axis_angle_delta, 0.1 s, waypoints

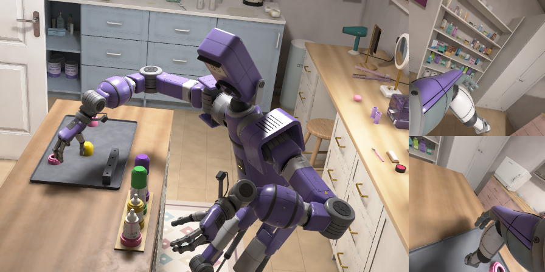R 567 -354 109, 0 0 -100, 99 17 0, 70, tips 15 4 124, 24 89 125, 6 90 125, -10 41 66. L 514 382 256, 82 -40 -42, -43 -90 1, 80, tips 15 1 124, 24 -94 126, 7 -95 125, -10 -41 66. Base. Camera 1104 1381 1155, -48 -75 -46, -86 50 10

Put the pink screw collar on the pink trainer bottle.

right position: 0.6 -5.1 -1.4; rotation: -0.09 -0.11 -0.99 3.0; gripper: 7.0; thumb: 0.0 0.1 0.0; index: 0.0 0.0 0.0; middle: 0.0 0.0 0.0; ring: 0.0 0.0 0.0
left position: 0.0 0.0 0.0; rotation: 0.58 -0.17 -0.80 0.4; gripper: 8.1; thumb: -0.1 0.0 0.0; index: 0.0 -0.1 -0.1; middle: 0.0 0.0 0.0; ring: 0.0 0.0 0.0
base: 0.0 0.0 0.0
